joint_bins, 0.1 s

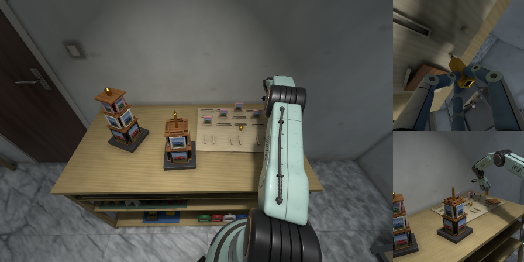R joints 51 67 48 -26 58 88, 352 -632 104, -26 -37 -89, -52 -72 45, 12, tips 0 -4 144, 17 8 145, -17 9 145. Torso joints 312. Base. Head -34 47. Camera 35 165 764, 56 -38 -74, -56 -83 0

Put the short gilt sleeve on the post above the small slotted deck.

126 120 139 127 126 130 0 128 128 128 128 128 128 128 128 128 128 128 128 128 128 128
